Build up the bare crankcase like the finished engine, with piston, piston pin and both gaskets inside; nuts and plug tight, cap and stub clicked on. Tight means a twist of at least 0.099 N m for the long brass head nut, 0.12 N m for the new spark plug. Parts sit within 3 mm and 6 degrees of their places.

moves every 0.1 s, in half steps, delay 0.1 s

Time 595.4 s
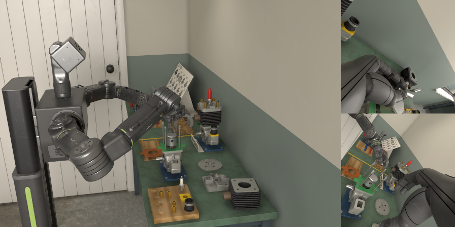C520 R500616548507595531519469593056t513505605i520573606m505573606r491534555l482533551e444610466 L496642622513497401407465489001t513468604i520458606m505450606r491464547l482465543e410632709

L496604499e484600479
L497576500
L499544501
hold
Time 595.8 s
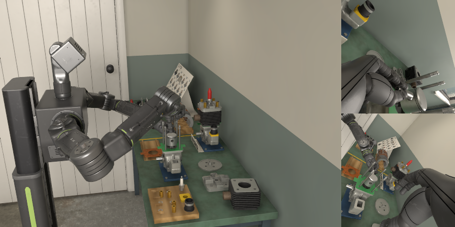C520 R500616548506595530519469593056t513505605i520573606m505573606r491534555l482533551e444610466 L496656622514494401407465489001t512468604i520458606m505450605r491464547l482465543e407646706

L497502500500498500500
hold
L497498500
hold
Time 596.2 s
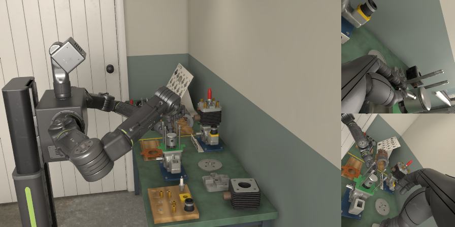C520 R500616548507595530519469593056t513505605i520573606m505573606r491534555l482533551e444610466 L496657622515494401407465488001t512468604i520458606m505450605r491464547l482465543e407645706

hold
Le493528490
Le487544484
Le484554479
